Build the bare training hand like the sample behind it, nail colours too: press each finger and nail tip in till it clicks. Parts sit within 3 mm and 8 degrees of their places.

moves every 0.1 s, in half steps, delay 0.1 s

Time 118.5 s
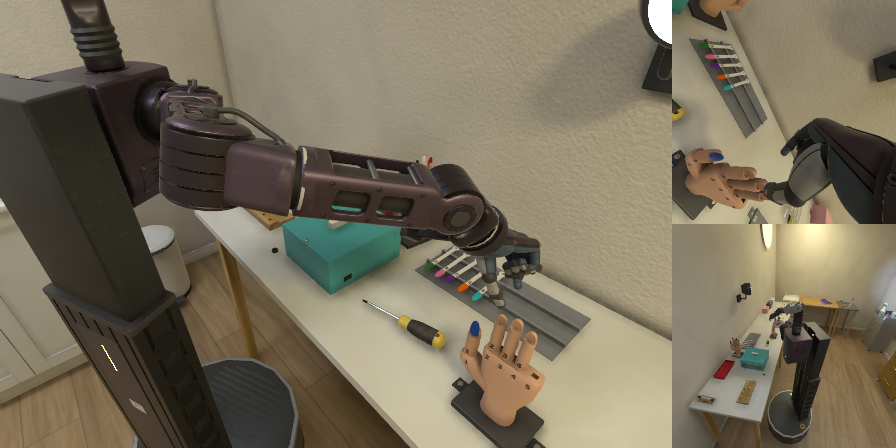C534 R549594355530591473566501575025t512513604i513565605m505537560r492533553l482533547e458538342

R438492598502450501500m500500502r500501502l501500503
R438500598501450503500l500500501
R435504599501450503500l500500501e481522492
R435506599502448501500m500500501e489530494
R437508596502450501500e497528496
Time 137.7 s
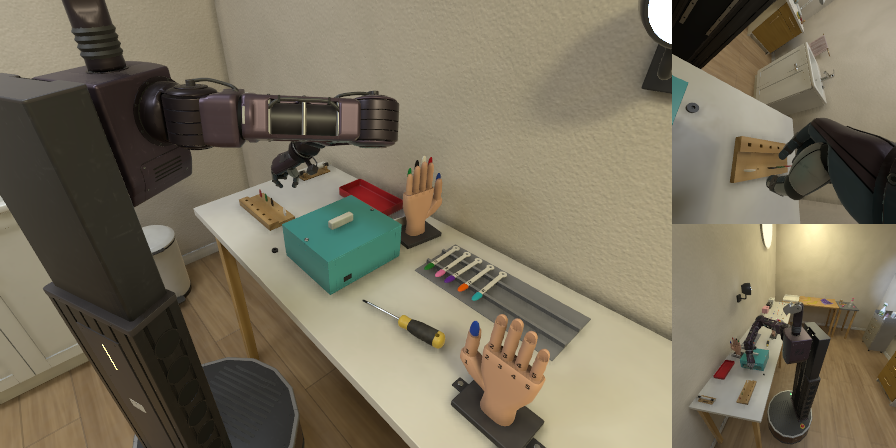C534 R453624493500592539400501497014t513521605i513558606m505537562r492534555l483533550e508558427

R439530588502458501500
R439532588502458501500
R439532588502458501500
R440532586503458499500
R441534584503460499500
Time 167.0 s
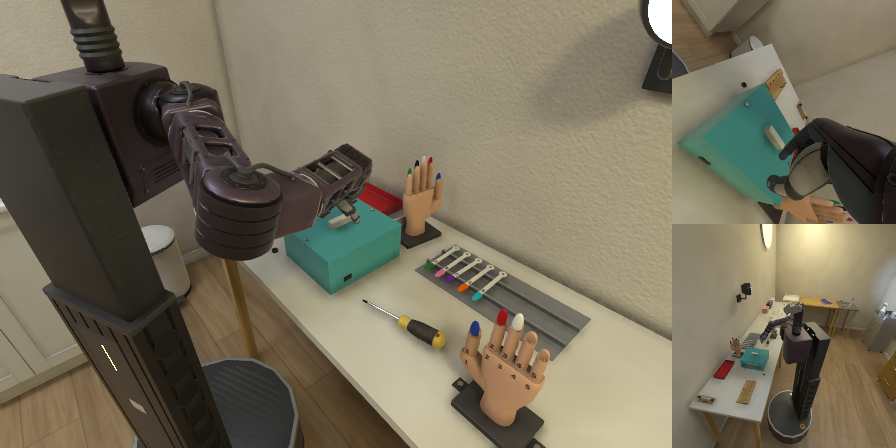C534 R496611431533592522441501581013t512521604i513557606m506536562r492534555l483533550e470555346

R436526593500448500500
R437526596500448500500
R437526596500450500500
R438526594502450501500
R439526592502450501500
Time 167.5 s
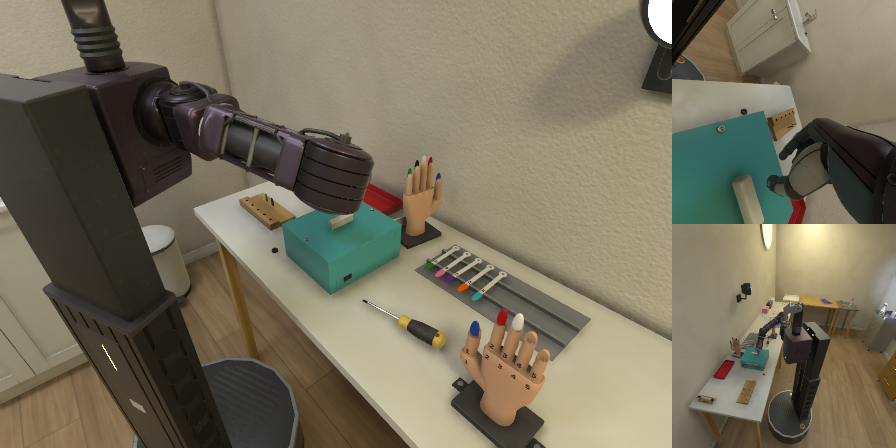C534 R479619456519592535411501546013t512521604i513557606m506536562r492534555l483533550e497554371

R438528594500450500500
R436528593500450500500
R435528595500448500500
R437528596502448501500
R438530594502450501500
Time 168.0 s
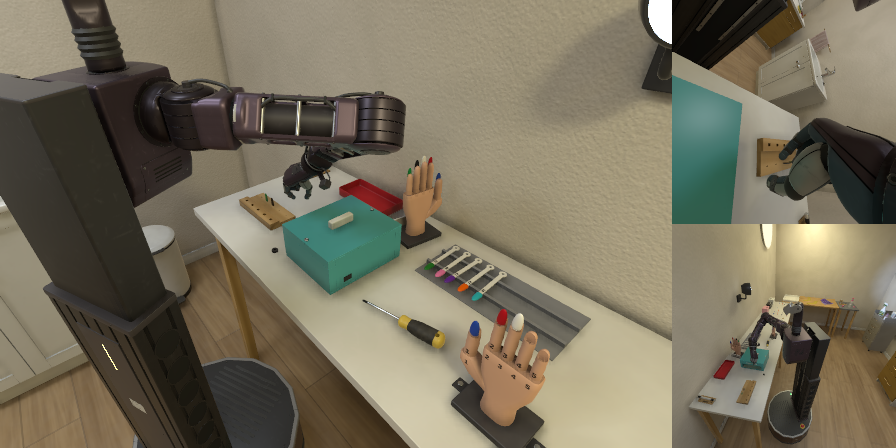C534 R463626481501592540400501501013t512521604i513557606m506536562r492534555l483533550e510553413

R436530593502450501500
R437530591500450500500
R437530591500450500500
R440532590502452501500
R444534583502454501500
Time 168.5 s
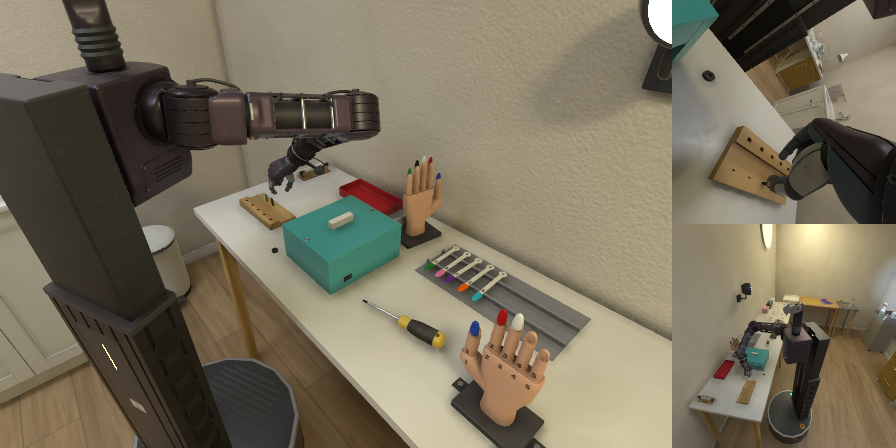C534 R446635505482592536410500457013t512521604i513557606m506536562r492534555l483533550e500564449

R452532567500462500500
R464528551501474498500
R480522528503486499500
R493518510
hold
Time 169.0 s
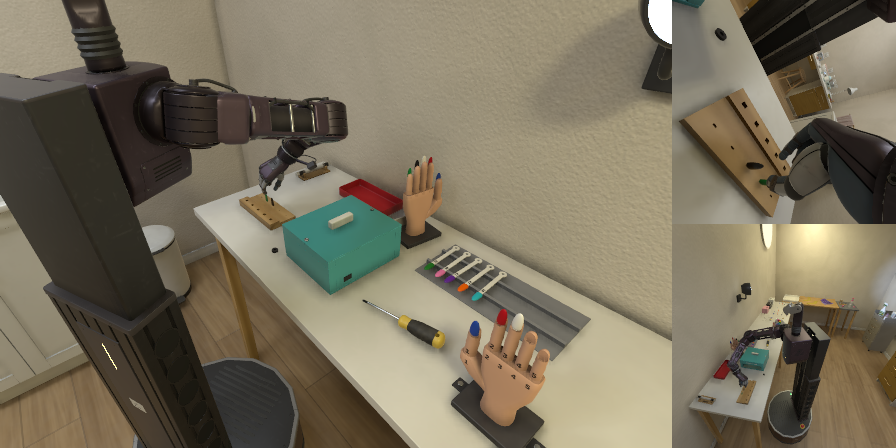C534 R438642517474591532421499438013t512521604i513557606m506536562r492534555l483533550e487571464

R500504500
hold
hold
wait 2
R497498496
R498498495
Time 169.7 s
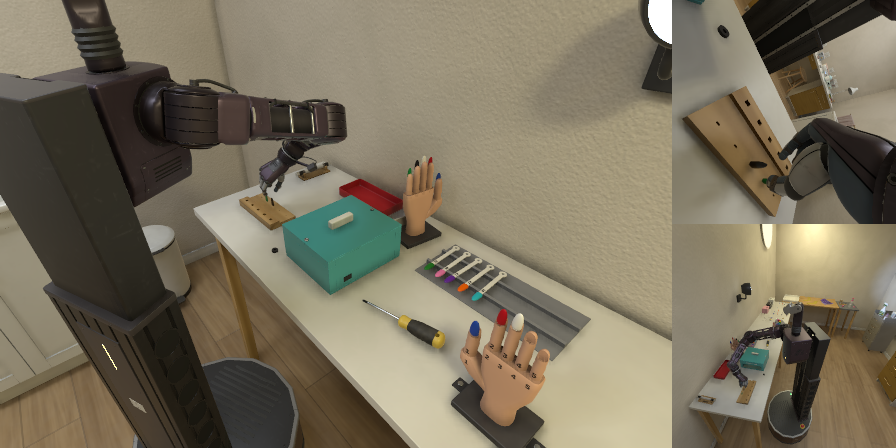C534 R439642517475591532421500438013t512521604i513557606m506536562r492534555l483533550e487572464

hold
hold
hold
R498518499t500505500i500494500
R498534499498498499500
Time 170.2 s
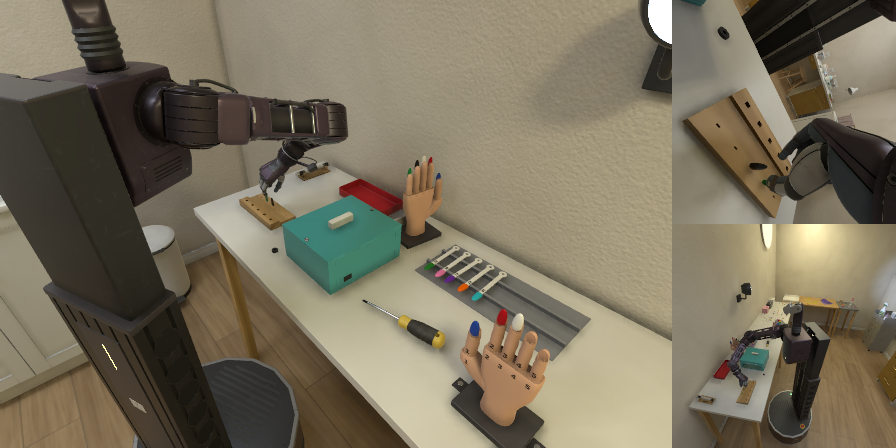C534 R439643516475591532421500439013t512521604i513557606m506536562r492534555l483533550e487572464

R498532499i500494500
R496520498t500504500i501493500
R496508498t500504500i501494500
Rt500504500i501493500
R498500499t500504500i501494499
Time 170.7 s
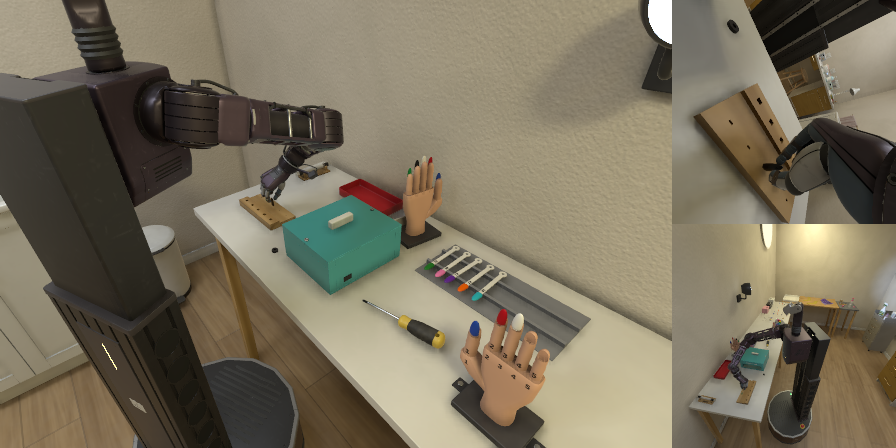C534 R439649516475592531422500438001t513528604i514547606m506536562r492534555l483533550e485576465

Rt500504500
Rt500505500
Rt500503499i500496499
R498498499t501507497i501491497m500500498r500500498l500500498
R498490499t501506497m500500497
